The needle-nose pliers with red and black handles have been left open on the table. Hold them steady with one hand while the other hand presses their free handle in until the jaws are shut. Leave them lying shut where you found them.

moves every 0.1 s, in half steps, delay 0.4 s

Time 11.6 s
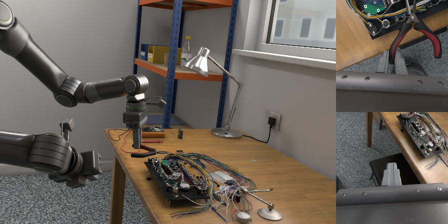C512 R463591460529553580594467488000e374556426 L484595536510599498482500402012e413558570

R502502494523520512500 L492498403500530500500
R503504492523518512500 L492498405500530500500
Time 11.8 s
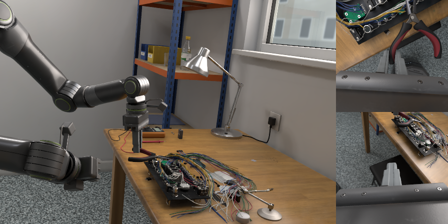C512 R463592460532548582594473479000e373557425 L485595525510599497473499404012e416560561

R501504490519518511500 L492498413500528498500
R501502490517516511500 L489498421498526498500
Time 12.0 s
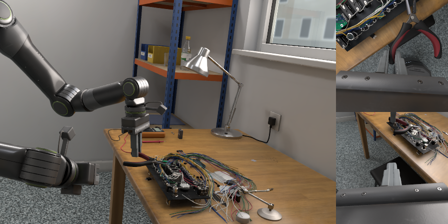C512 R464593459537542583593479470000e371559425 L485595515510599496462500407012e417562552

R498500494513512509500 L490498441498520500500
R498500496510508505500 L493498461500514500500
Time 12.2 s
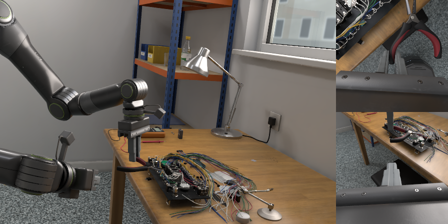C512 R464593459541537584591486461000e370560424 L484595504509599495452500412012e418563542

R498500498506504502500 L495498482
L498498494
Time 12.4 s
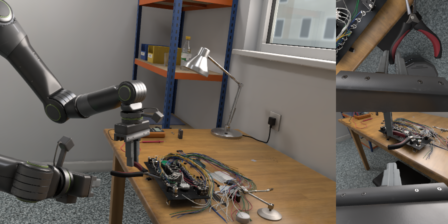C512 R465594457545533583589494455000e369561424 L483595495509599494443500418012e418563534

L498498498498500500500
hold
